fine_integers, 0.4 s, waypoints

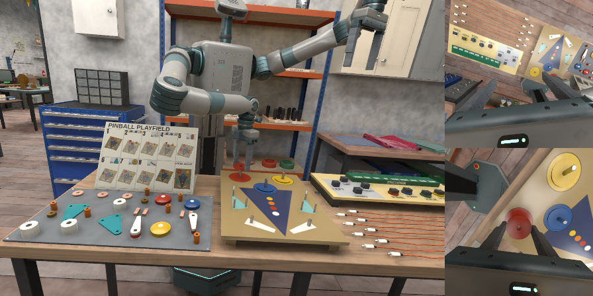R 400 -68 98, 0 0 -100, 100 8 0, 69. L 632 231 533, 0 0 -100, 0 -100 0, 128. Base. Camera 1130 -598 452, -82 48 -30, 48 87 7
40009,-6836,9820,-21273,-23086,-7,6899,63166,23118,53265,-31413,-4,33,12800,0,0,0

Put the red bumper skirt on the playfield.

39950,-6820,6981,-21272,-23086,-23,5908,63162,23116,53269,-31408,-3,42,12800,-14,-15,2
